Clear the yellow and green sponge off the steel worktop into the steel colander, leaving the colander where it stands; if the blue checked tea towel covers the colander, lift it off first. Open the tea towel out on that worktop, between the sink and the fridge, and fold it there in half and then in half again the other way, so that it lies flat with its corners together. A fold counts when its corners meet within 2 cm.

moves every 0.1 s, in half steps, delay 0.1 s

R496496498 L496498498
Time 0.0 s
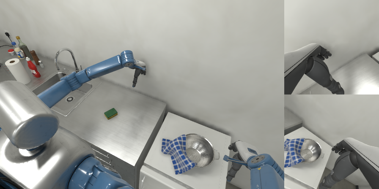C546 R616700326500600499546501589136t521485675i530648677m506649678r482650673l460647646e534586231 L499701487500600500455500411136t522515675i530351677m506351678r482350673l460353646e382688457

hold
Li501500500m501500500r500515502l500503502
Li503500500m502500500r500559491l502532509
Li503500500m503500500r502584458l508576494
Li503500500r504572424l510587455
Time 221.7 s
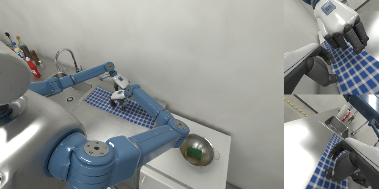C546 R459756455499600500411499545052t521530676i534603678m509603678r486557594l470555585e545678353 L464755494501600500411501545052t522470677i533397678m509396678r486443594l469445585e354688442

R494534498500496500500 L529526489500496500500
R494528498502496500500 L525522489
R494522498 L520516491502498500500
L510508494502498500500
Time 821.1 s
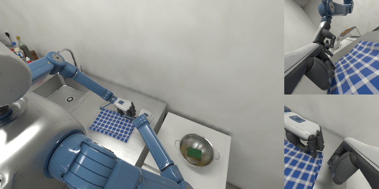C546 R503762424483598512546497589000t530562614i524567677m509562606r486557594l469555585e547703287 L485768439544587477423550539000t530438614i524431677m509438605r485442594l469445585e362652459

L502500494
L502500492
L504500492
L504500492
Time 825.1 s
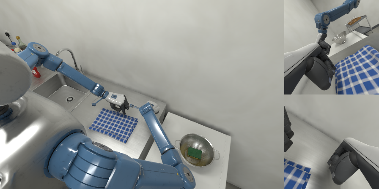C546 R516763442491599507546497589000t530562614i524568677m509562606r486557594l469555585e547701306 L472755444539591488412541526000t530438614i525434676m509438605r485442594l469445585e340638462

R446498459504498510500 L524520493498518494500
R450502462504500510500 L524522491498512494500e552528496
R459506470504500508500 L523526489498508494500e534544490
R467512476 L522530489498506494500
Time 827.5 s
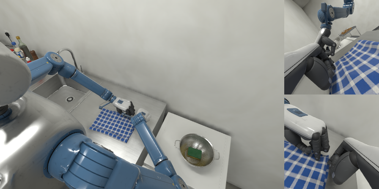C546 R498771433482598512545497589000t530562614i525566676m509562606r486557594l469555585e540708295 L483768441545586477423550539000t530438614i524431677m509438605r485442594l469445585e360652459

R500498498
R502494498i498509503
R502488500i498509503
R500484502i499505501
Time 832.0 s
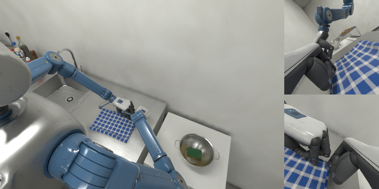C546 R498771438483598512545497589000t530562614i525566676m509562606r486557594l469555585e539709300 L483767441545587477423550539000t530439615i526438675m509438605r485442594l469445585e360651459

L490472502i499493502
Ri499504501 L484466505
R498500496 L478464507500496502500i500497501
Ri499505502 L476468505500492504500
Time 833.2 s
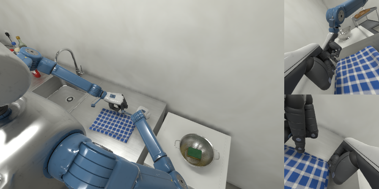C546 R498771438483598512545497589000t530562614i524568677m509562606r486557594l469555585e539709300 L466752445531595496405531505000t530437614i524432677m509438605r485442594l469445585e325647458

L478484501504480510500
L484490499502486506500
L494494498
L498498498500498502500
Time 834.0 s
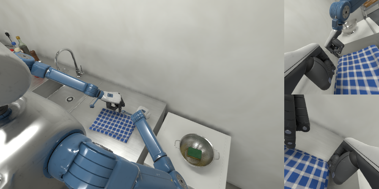C546 R498771438483598512545497589000t530562614i524568677m509562606r486557594l469555585e539709300 L462750446526597501404526495000t530437614i524432677m509438605r485442594l469445585e318651454

R500490498
R504482500
R510476502i500498499
R522470505i501496499
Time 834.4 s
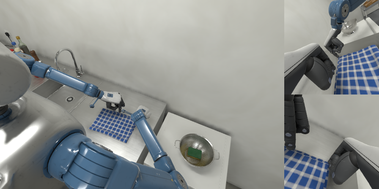C546 R499769438483598512545497589000t530562614i524572678m509562606r486557594l469555585e540709300 L462750446526597501404526495000t530437614i524432677m509438605r485442594l469445585e318651455

R533466510i501496499
R547474522498500494500
R557486527493500488500
R566494533491500486500
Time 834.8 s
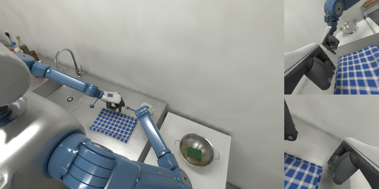C546 R507764442485598510545497589000t530562614i525568677m509562606r486557594l469555585e543705302 L462749446526597501404526495000t530437614i524432677m509438605r485442594l469445585e318651455

R568496535493500486500
R568496535493500484500e512478547
R566496531493502484500e510478546
R553494526495502488500
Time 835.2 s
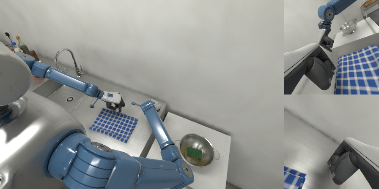C546 R522764450496600504545498589000t530562614i525568677m509562606r486557594l469555585e546701311 L462750446526597501404526495000t530437614i524432677m509438605r485442594l469445585e318651455

R537496516498500492500
R518498507500500494500
R506498500
hold
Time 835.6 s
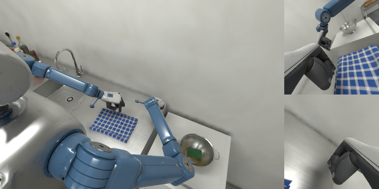C546 R530763453501600502545498589000t530562614i525568677m509562606r486557594l469555585e547698316 L462750446526597501404526495000t530437614i524432677m509438605r485442594l469445585e318651454

hold
R496496494502494500500 L494498502500502498500
R491494488504486498500 L486498507500504498500
R489492480506478498500 L478498511500506498500
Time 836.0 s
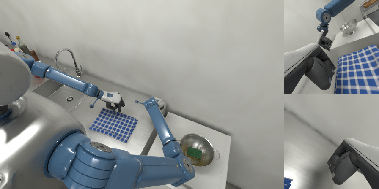C546 R529763452501600503543497590000t530562614i525568677m509562606r486557594l469555585e547698315 L461749447527596501404527496000t530437614i524432677m509438605r485442594l469445585e318651454

R485492477510472500500 L473498513500508498500
R485490475512468499500 L467500518500510496500
R485492473512466499500 L461500522500512496500
R485492473510464500500 L457500526500514496500
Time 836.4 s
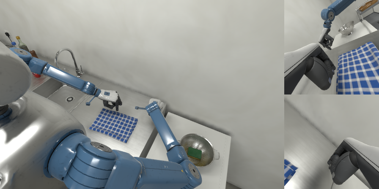C546 R526762448502599510522490597000t530562614i525568677m509562606r486557594l469555585e552695307 L456750450529596499404529502000t530437614i524432677m509438605r485442594l469445585e316644456

R485492473510464500500 L457498528498514496500
R485492475512466499500 L457500528498514498500
R483496473512466501500 L457500526498514498500
R483496473510464504500 L457500524500514498500
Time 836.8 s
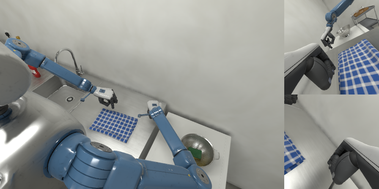C546 R523761443500598518497482598000t530562614i525568677m509562606r486557594l469555585e559689299 L447749456532595496406533511000t530437614i524432677m509438605r485442594l469445585e317631458

R483496473510464506500 L459502524500514498500
R483498475512466507500e540434504 L461504522498514496500e516484505
R483500475512468509500e541428516 L465506522498512496500e506502502
R487500481508474508500e535434524 L473508515498508498500e504508502
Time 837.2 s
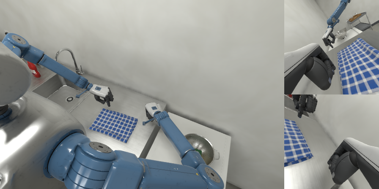C546 R518760438490596526470473591000t530562614i525568677m509562606r486557594l469555585e568675296 L437750462536593492409536521000t530437614i524432677m509438605r485442594l469445585e317624459

R491500486504482506500 L482506509498506498500e508512502
R493500488504488506500e519456527 L488504505498506498500e508510502
R493498488504488506500e513470523 L488502505498504498500e506510502
R491500488502488504500e507482518 L486502507500504498500e504512502
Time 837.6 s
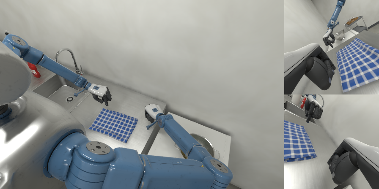C546 R517761435484595528461468586000t530562614i525568677m509562606r486557594l469555585e572666299 L434752464537592489411538524000t530437614i524432677m509438605r485442594l469445585e317626459

R492498490504486504500e496506506 L484502509500506496500e502514500
R489500488504482504500e483538487 L482506511498506496500e504520500
R487502485506480506500e473560477 L480510509498506496500e502524498
R487500483508478506500 L478508511498508494500e502526498
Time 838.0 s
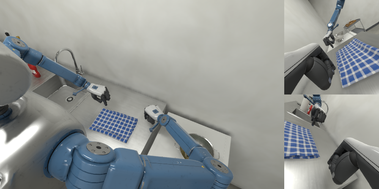C546 R515761434479593528453465581000t530562614i525568677m509562606r486557594l469555585e572667299 L432753466539591487413541528000t530437614i524432677m509438605r485442594l469445585e316628458

R487502479510474506500 L475510515498510494500e500532496
R483504477510468508500 L469512519498510494500e500540496
R481506477510466510500 L469514519498512492500e498544492
R481506479512466509500 L469514519498512492500e500546492
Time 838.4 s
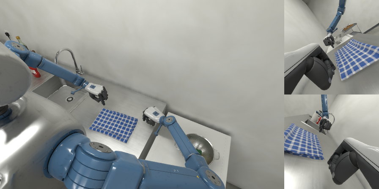C546 R511762429467589530438455564000t530562614i525568677m509562606r486557594l469555585e564681293 L425756470542589482418546534000t530437614i524432677m509438605r485442594l469445585e313636456

R481506481510468508500 L471512517498510494500e504540494
R485506483508472506500 L477510513498508496500
R489502486506480506500 L484506511498506496500
R491502488502486504500 L490504504498504498500
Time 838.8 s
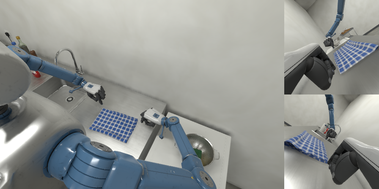C546 R507763426456585529429447547000t530562614i525568677m509562606r486557594l469555585e560687296 L420758473545587478423550539000t530437614i524432677m509438605r485442594l469445585e313642455

hold
R500498496500498500500
hold
R500498498
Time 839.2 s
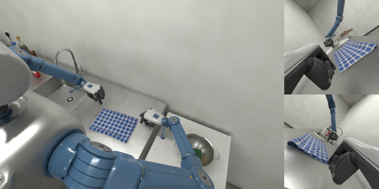C546 R507763425455585528428447545000t530562614i525568677m509562606r486557594l469555585e560687297 L420758473545586477423550539000t530437614i524432677m509438605r485442594l469445585e313642455

hold
hold
R500500498
R500500500
hold
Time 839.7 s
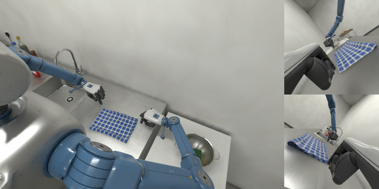C546 R507763425455585528428447545000t530562614i525568677m509562606r486557594l469555585e560687297 L420758473545587477423550539000t530437614i524432677m509438605r485442594l469445585e313642455

R498498498
L500498498
hold
R502498500 L509496486
R502498502 L519492471502500502500
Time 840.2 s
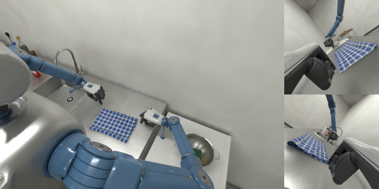C546 R507763425455585528428447545000t530562614i525568677m509562606r486557594l469555585e560688297 L420758473545587477423550539000t530437614i524432677m509438605r485442594l469445585e313642455

R504496504 L532488452
R504496504 L543484436502500504500
R504496504 L550484424502500506500
R502498504 L552484419504500506500
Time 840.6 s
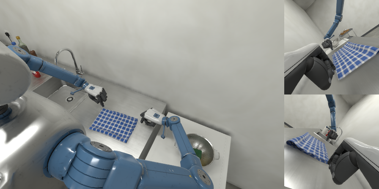C546 R508763426455585528428447545000t530562614i525568677m509562606r486557594l469555585e560688298 L426757464543588478422548539000t530437614i524432677m509438605r485442594l469445585e313640455

R504498506 L552484419504500504500e525488511
R504498506 L554482421502500504500e531488513
R504496504 L554484419502500504500
R502496504 L554486419502500504500
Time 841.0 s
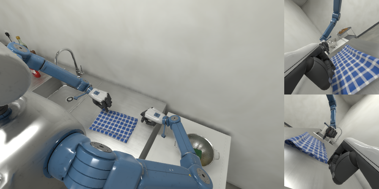C546 R509763428455585528428447545000t530562614i525568677m509562606r486557594l469555585e559688300 L440754446538590480419543540000t530437614i524432677m509438605r485442594l469445585e318636458

R502496504 L552490421502500504500
R502496504 L553496425502500504500
R504496506 L551500428502500502500
R504498506 L553502429502500502500
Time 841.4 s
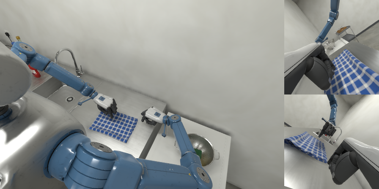C546 R510763429455585528428447545000t530562614i525568677m509562606r486557594l469555585e559688300 L450753432535592482418539541000t530437614i524432677m509438605r485442594l469445585e324637459

R504498506 L551504430
R502498506 L551506430502500500500
R502496506 L551506430502500502500
R500496504 L551506430502500502500
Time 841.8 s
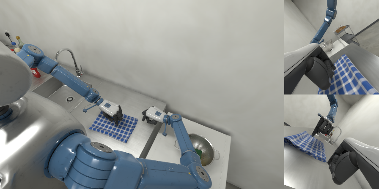C546 R511763431455585528428447545000t530562614i525568677m509562606r486557594l469555585e559688302 L461755417533593483417537542000t530437614i524432677m509438605r485442594l469445585e334641461

R502496504 L551504434502500502500
R502498504 L547504436
R502496506 L536510450502500500500
R502496506 L520518467
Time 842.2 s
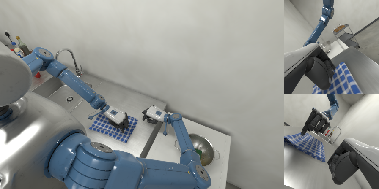C546 R512762432455585528428447545000t530562614i525568677m509562606r486557594l469555585e559689303 L473756403531594484416535542000t530437614i524432677m509438605r485442594l469445585e347646461

R500496506 L509524484
R500496504 L502526494
L498516500
hold
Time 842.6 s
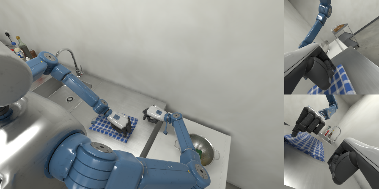C546 R512762433455585528428447545000t530562614i525568677m509562606r486557594l469555585e558689305 L476761398530594484416534543000t530437614i524432677m509438605r485442594l469445585e351653459

R498498498
hold
hold
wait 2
R494496500 L494498500
